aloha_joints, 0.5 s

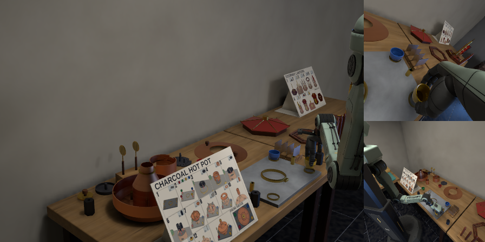R joints 90 5 105 -3 -74 6, 89 -528 78, 1 0 -100, -10 -99 -1, 47, tips 19 21 148, 30 88 150, 8 88 150, -14 52 68. Torso joints 654. Base. Camera 535 1250 872, 9 -94 -34, -99 -10 2
[1.569, 0.082, 1.841, -0.058, -1.286, 0.103, 0.41, 0.019, 0.021, 0.148, 0.030, 0.088, 0.150, 0.008, 0.088, 0.150, -0.014, 0.052, 0.068, 0.654, 0.000, 0.000, 0.000]

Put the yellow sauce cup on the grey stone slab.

[1.567, 0.076, 1.821, -0.073, -1.255, 0.108, 0.28, 0.020, 0.034, 0.147, 0.030, 0.082, 0.149, 0.008, 0.082, 0.148, -0.014, 0.052, 0.068, 0.653, 0.000, 0.000, 0.000]
